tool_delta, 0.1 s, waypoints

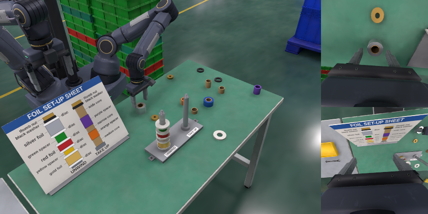R -370 485 749, 0 100 0, 68 0 73, 110. L -138 836 1059, 0 100 0, -65 0 -76, 68. Base. Camera 1699, -3 64 77, 100 4 0

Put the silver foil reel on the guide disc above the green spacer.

R500500500 L501502522 B500500500
